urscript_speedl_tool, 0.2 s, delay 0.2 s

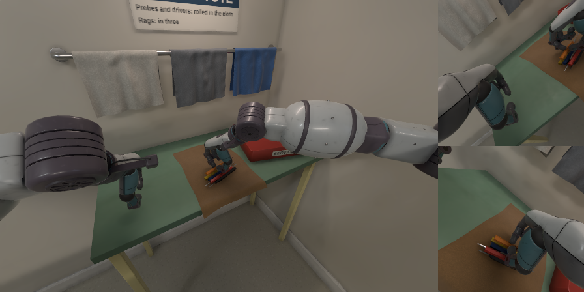R -8 409 476, -1 100 -2, -68 0 73, 0, tips 24 43 133, 28 69 136, 9 55 80. L -221 352 300, 0 100 1, 31 1 -95, 10, tips 24 -36 134, 26 -80 136, 9 -54 92. Base. Head -17 33. Camera 438, 0 54 84, 100 0 0

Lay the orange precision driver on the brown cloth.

speedl(in_tool([-0.001, -0.001, 0.009, 0.00, 0.00, 0.00]), a=5) # right
rq_move(255) # right
set_thumb([0.000, 0.000, 0.000]) # right
set_index([0.000, 0.000, 0.000]) # right
set_middle([0.000, 0.000, 0.000]) # right
speedl(in_tool([0.000, 0.000, 0.000, 0.00, 0.00, 0.00]), a=5) # left
rq_move(233) # left
set_thumb([0.000, 0.000, 0.000]) # left
set_index([0.000, 0.000, 0.000]) # left
set_middle([0.000, 0.000, 0.000]) # left
set_base([0.000, 0.000, 0.00])
set_head([0.00, 0.00])
